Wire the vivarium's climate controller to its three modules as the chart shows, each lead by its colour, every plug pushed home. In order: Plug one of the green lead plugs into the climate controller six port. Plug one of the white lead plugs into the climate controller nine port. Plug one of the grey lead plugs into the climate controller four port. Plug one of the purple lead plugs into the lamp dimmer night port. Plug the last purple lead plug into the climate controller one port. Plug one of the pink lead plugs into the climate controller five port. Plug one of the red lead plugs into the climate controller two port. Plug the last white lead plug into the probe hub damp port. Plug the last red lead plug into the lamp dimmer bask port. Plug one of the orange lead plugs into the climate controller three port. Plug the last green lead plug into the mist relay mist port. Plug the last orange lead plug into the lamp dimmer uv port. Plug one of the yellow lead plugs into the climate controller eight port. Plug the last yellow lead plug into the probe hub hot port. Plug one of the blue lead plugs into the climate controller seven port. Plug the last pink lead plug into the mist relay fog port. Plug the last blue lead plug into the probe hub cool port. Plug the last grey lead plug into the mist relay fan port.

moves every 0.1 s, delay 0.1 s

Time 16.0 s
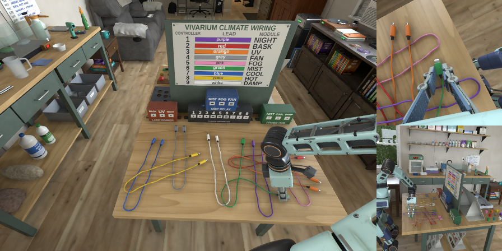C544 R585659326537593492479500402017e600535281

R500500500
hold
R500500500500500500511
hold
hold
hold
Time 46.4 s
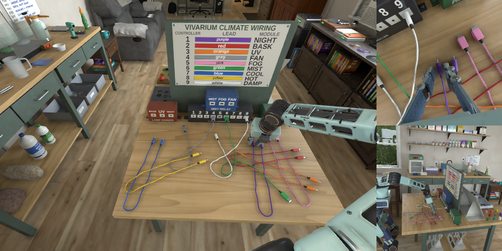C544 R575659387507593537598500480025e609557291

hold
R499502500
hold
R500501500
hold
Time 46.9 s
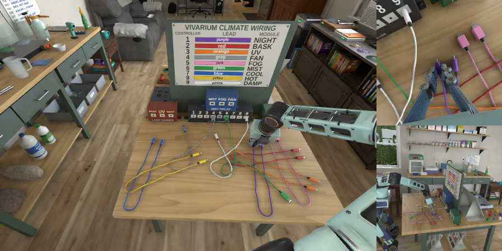C544 R575660387507593537598500480012e609557292

R500499500
R500490500
R499478499
R492468493e497482488
R482463486500499500500e495478485
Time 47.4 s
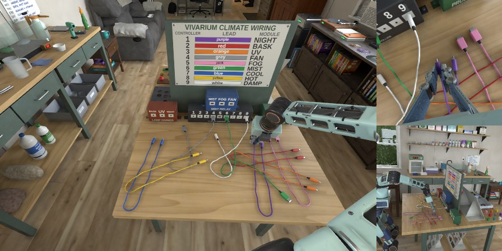C544 R574652386507593537598500480012e608552289

R468467478e490474488
R456476473499498500500e487474494
R447487474499498500500e484479505
R442496479499498500500e482486517
R438501486499497501500e479490527
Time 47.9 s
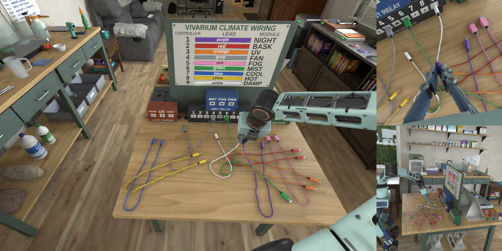C544 R553641374507593537599500483012e603541286

R437501491499497501500e475493534
R437500496500497500500e471496538
R438500501500497500500e468500540
R438500507500497501500e464503542
R440500512500497501500e463506540
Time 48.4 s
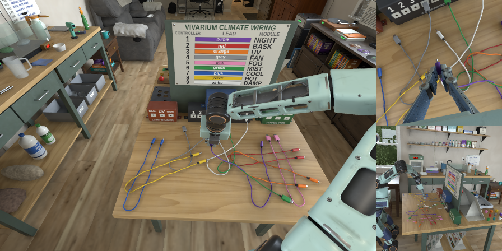C544 R519641371505593537599499488012e588538305

R440500518500497501500e460510539
R443500523500497500500e459514537
R446500531500497501500e459517534
R451500538501497501500e460519530
R461499544e466521525
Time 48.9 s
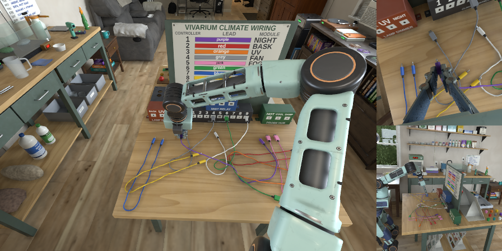C544 R488641384503593536600500493012e565544326

R470500549501498501500e469523522
R482501550501498501500e476522517
R491502547502498500500e481519513
R496505540e485518511
R498510532e489518509
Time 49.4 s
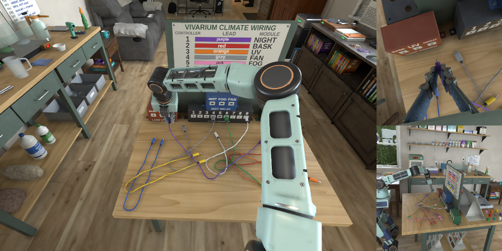C544 R475642409502593536600500496012e548556337

R500515522
R501517513
R502514507
R501510504
hold
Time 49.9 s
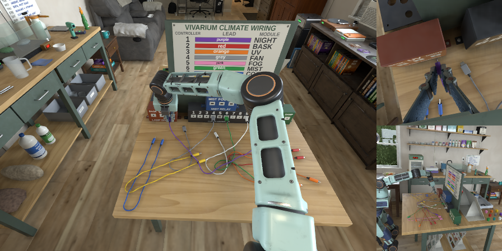C544 R475650417501593537600500496012e544564341

hold
R501500500
hold
hold
hold
R500500501501500500500
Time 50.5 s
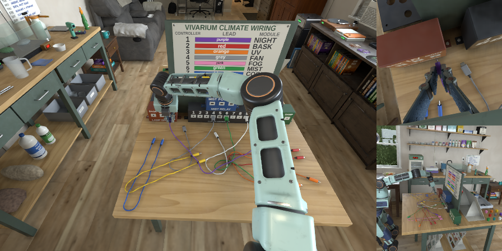C544 R475650417501593537600500496012e544565341

R500500503502500500500
R500500504503500500500
R499500504
R500500505
R500500505
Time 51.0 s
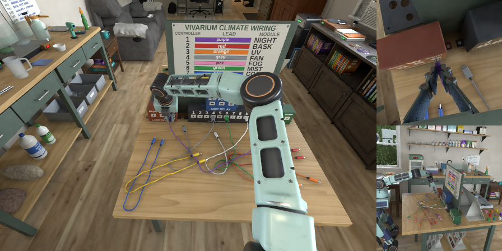C544 R475650419501592540600500496012e544564341

R501500506
R500500507
R500500508
R501500509
R501500510
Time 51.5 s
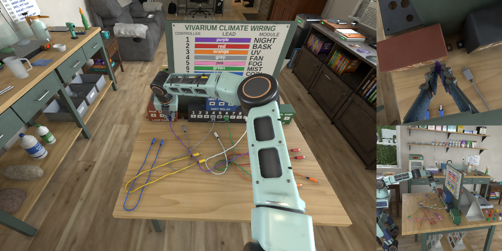C544 R475650421502592539600500496012e542566342

R501500512
R501500511
hold
R501500507
R501500505
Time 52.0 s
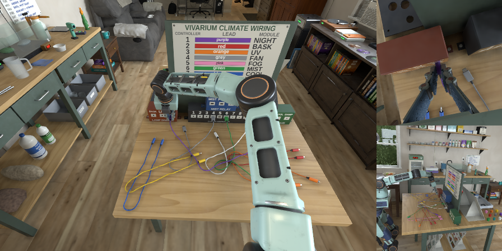C544 R475650422501592538600500496012e541566343

R501500503
R501500501e504501500
R501499499
hold
hold
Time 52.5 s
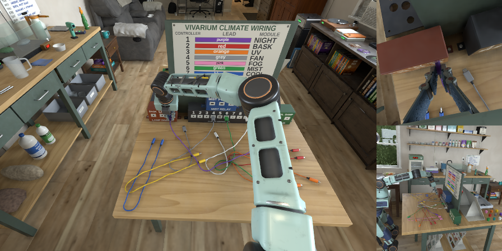C544 R475651421501592540600500497012e543566342

R500499499500500500510
R500499499500500500507
hold
R500500500
R500496498
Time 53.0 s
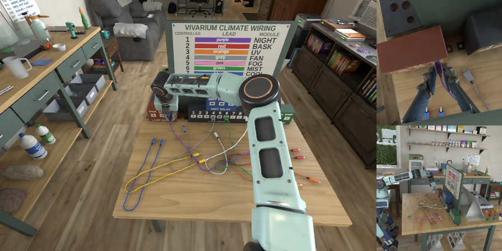C544 R475650421501592540600500497019e543566342

R500486494
R507477488500501500505
R523478482500503500500e523479489
R539482480499506500500e534479485
R551491481499509500500e538482483
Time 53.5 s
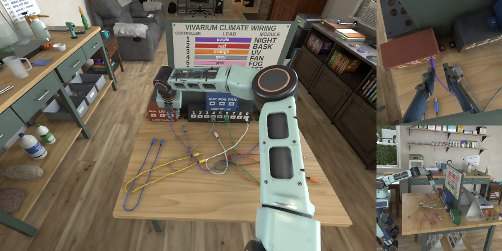C544 R482642415502591541600500494024e548559339

R557498482499511500500e539484481
R560500481499512500500e537485479
R560500481498514500500e534486478
R559500482498515500500e531487477
R560501482498515500500e529487476
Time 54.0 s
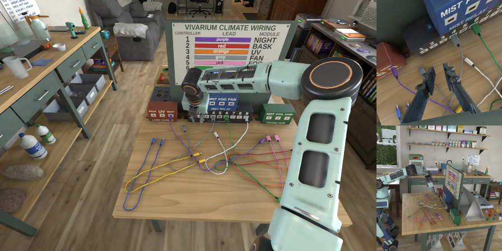C544 R512640406510592538596501472024e569549328

R559501482498515500500e526489476
R559500482499516499500e524490476
R559500482499516499500e524491474
R558500483499514500500e522492474
R558500483499514500500e521493474
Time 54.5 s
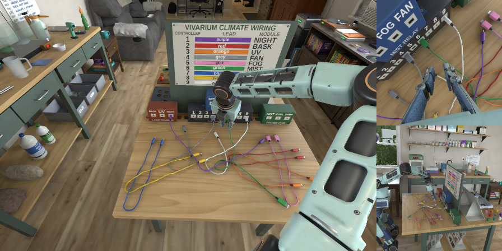C544 R544640396520592533584501446024e584543314

R555500483499513500500e519494475
R551500485499511500500e516495476
R545500487499508500500e514497479
R539501489499506500500e512499482
R534503490500505499500e510500485
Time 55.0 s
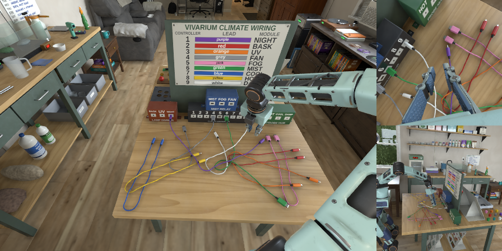C544 R572640388525593527572501431024e594541300

R526506492500504499500
R519508494
R509510497
R503510499
R499506500
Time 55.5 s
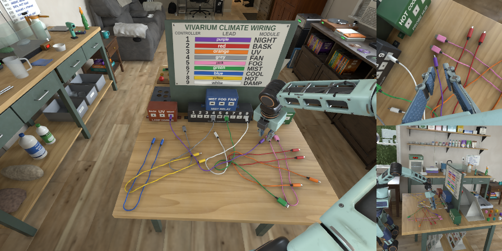C544 R582644385527593526569500428024e598541295

hold
hold
hold
R503507507500501500500
R505514513500502500500
R505522516500502500500e503520517
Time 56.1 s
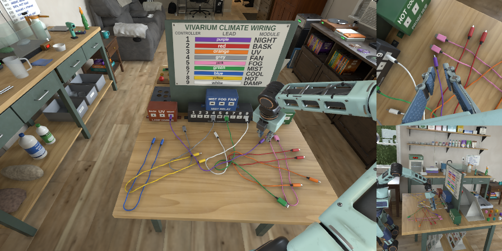C544 R583646386527593526568500427024e598543297

R505525513500502500500
R503524508
R501520503500501500500
R500514500
R500508499501500500476
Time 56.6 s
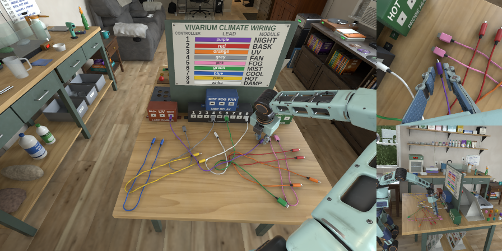C544 R585659391528593524566499425024e599552305

R499503500
R500502500
hold
hold
hold
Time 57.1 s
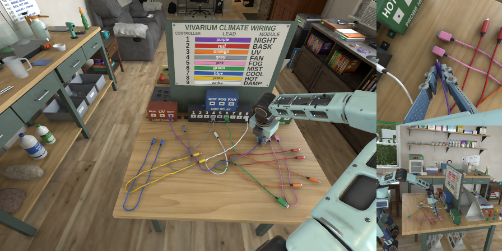C544 R585660391528593525566500425012e599552305

R500500500
R500491500
R499479499e500491493
R493468493500498500500e499483486
R486463485499495500500e497475480
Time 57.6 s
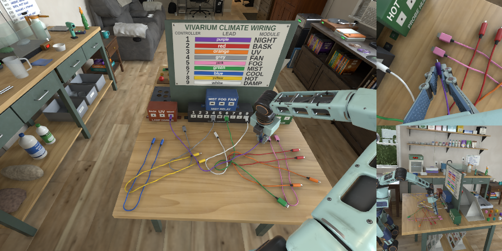C544 R585656391528593525566500425012e599550303

R474467476499492500500e494472478
R462475470500491500500e492473479
R452486471500489500500e490479488
R446495476499487500500e489486499
R441500484499486501500e487492510
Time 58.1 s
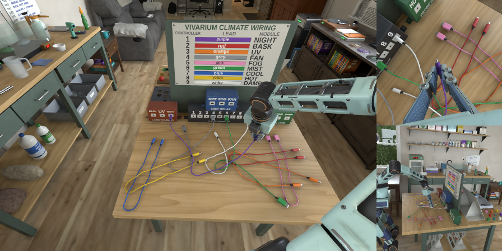C544 R568641378524592530577500436012e595536293

R439501491499485501500e486497517
R439501498499485501500e484501523
R439500504500484501500e482505528
R441500512500484501500e481508531
R444500520500485501500e479512533
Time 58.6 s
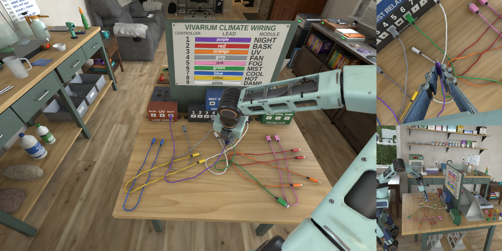C544 R536641374515593534591500459012e587535302

R448500530500485500500e478517535
R455500538501486500500e478520534
R465500544501488501500e481521530
R475500548501489501500e484523526
R485501547501491501500e488522521
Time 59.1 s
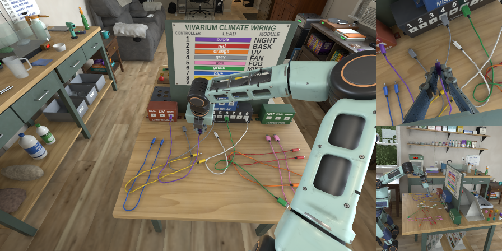C544 R510641391506593536599500485012e574544321

R493502544501493501500e490521518
R497506538502495500500e491519515
R499512530502497500500e492518513
R500516520e495515509
R502517512e498512506
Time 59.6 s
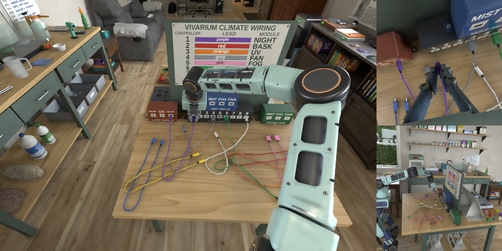C544 R504644413501593536600500497012e568556331

R502513506
R501509504
R501505501
hold
hold
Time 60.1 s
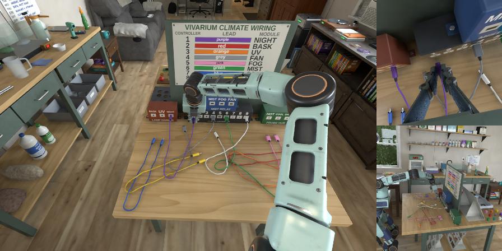C544 R505650416501593537600500497012e567560333

hold
R500500501
R500500502
R499501504
R499500505
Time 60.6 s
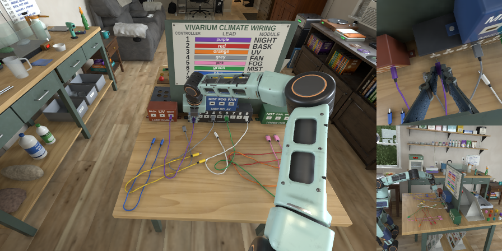C544 R505650417501593537600500497012e567560334

R500500505
R500500504
R500500505
R500500505
R500500506
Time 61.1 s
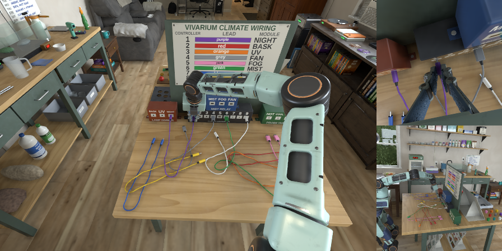C544 R504650419501593537600500496012e565561335

R500500507
R501500508
R501500509
R501500510
R501500512
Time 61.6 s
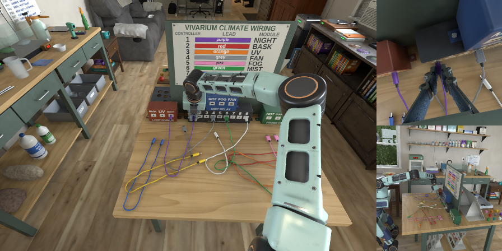C544 R505650421501593536600500497012e564562336

R501500511
hold
R501500509
R501500507
R501500505
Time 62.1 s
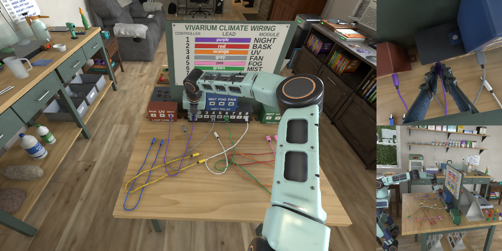C544 R504650422501594535600500497012e563563336

R501500503
R500500500
Re503501499
hold
hold
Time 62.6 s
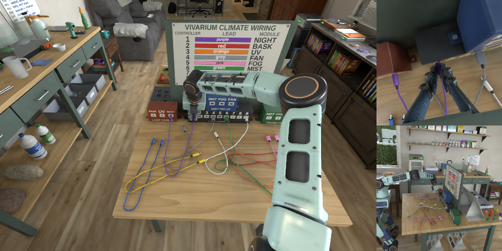C544 R505650421501593537600500497012e564562335

R500499500500500500510
R500499500500500500507
hold
hold
hold
R501491495
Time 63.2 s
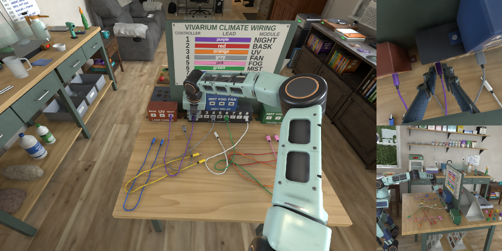C544 R505650421501593537600500497019e564562335

R502479490500500500509
R515475486
R532480483e529484479
R546489485500499500500e536490476
R551495487e536492474
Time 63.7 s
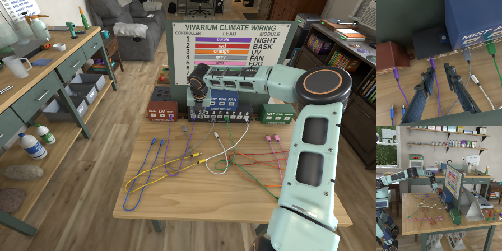C544 R512641415501593537600500497028e572555329

R551499488e534496474
R551500487e532498474
R553500488499499500500e531499472
R553500488e529500472
R552500488e527502472
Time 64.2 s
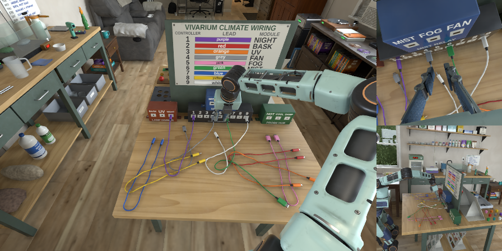C544 R539640409500593538600500498028e590552314

R552500488500499500500e526503471
R553500488e524504471
R551500488e521505472
R551500488e519506473
R552500488500499499500e517507474
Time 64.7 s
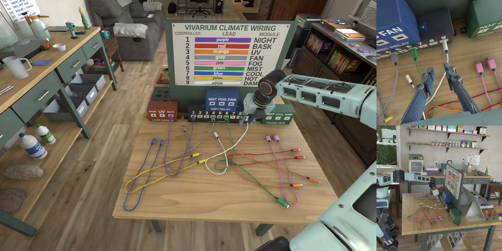C544 R568640402499593537600501500028e604554298

R547500489e515507477
R542501490e512507481
R535504492e509507486
R528507494e507508490
R517510497
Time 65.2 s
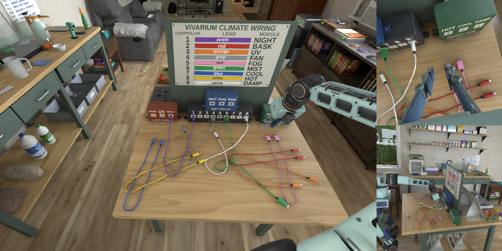C544 R592640397499593537600500501028e612558286

R506512499
R501508500
hold
hold
hold
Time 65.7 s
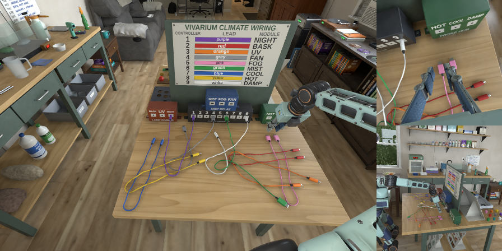C544 R596645396500593537600500501028e613560285

R500509499
R500519499500501501500
R499525499e503512504
R499526499500501500500e503513504
R499523499e502511504
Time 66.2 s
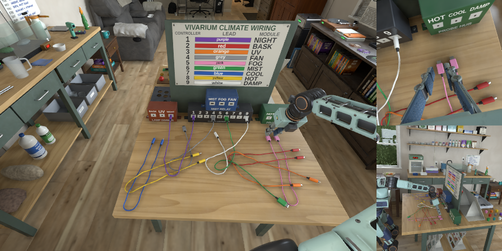C544 R596653395500593537600501500028e614563286

R500518499500501500500e501508503
R500512499
R500508499
R500504500
R500502500500500500472
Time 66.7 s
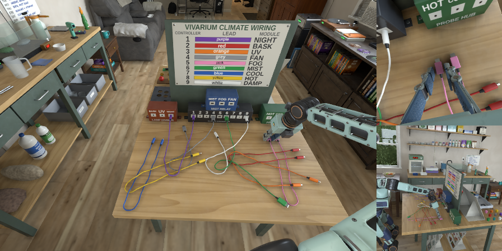C544 R596660395500593537600500498028e615567287

hold
hold
hold
hold
hold
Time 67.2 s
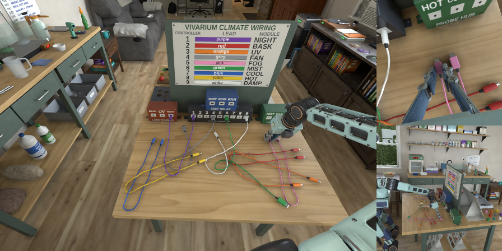C544 R596660395501593537600500498017e615567287

R499500500
R499492500
R499481500
R492470498e497485496
R483465497e494480498
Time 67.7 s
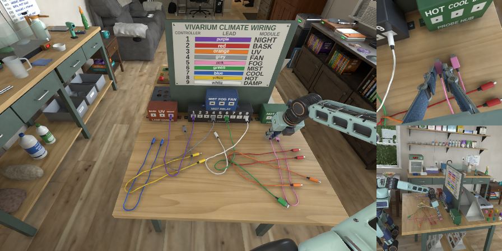C544 R596655395500593537600500498017e614565286

R470470500e491480504
R460478504e488482512
R455488510e485487521
R454493515e483491527
R454497517e482495530
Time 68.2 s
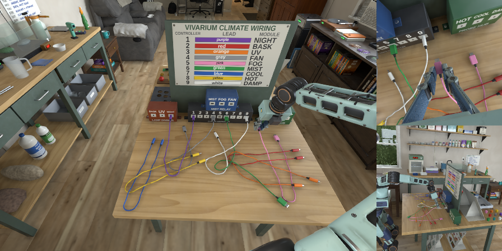C544 R577642397500593537600500498017e609555290

R455498518500501500500e480497531
R456498518e479499531
R455499519e478500530
R457500518e477501529
R461502517e478503527
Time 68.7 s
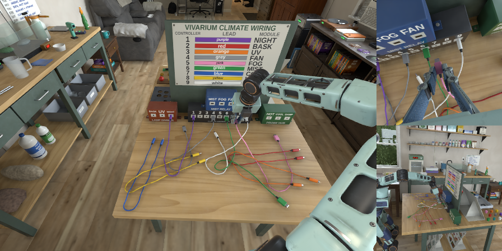C544 R552642407501593537600500497017e598553307

R468505516e481506524
R475510514e484508520
R485515511e489510515
R494516507e495511510
R500513505
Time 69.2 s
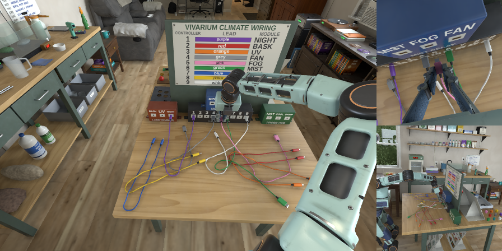C544 R538647414501593537600500497017e588557319

R501509503
R500505501
hold
hold
hold
R500500501
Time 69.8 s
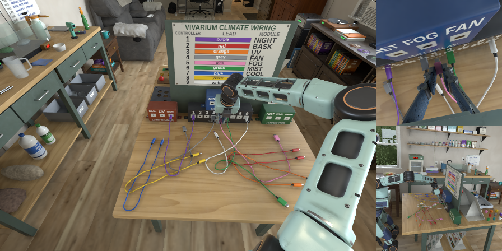C544 R538650415501593537600500497017e588560321

R500499502502500500500
R500499504
R501499505
R500501505
R500501505501500499500
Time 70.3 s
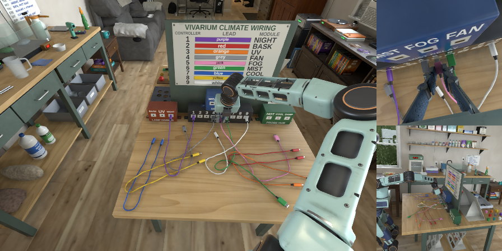C544 R538650417501592539600500497017e587560321

R501500505
R501499506
R500499507
R500499509
R500499510
